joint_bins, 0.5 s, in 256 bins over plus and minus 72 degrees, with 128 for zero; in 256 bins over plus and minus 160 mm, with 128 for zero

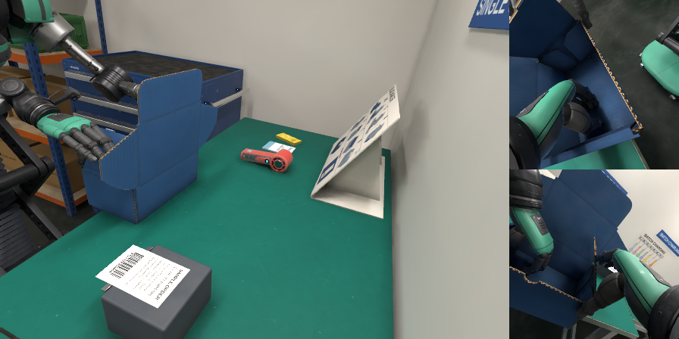R joints 28 18 -58 118 -29 -80 64, 481 9 915, 50 2 -87, 87 -5 50, 96, tips 14 -14 122, 21 107 123, 5 107 125, -13 107 122, -28 104 102. L joints 42 25 -29 77 62 -90 -66, 520 166 820, 0 17 -99, -3 99 17, 22, tips 15 -29 124, 21 -65 125, 4 -66 125, -13 -66 122, -28 -68 109. Torso joints 271. Base. Camera 981 -407 1244, -29 83 -48, 92 37 9

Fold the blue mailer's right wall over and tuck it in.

131 123 126 121 133 129 122 255 129 129 128 129 126 129 128 128 128 128 128 128 128 128 128 128 128 128 128 128 128 128 88 128 128 128 128 129 129 128 128 128 128 128 128 128 128 128 128 128 128 128
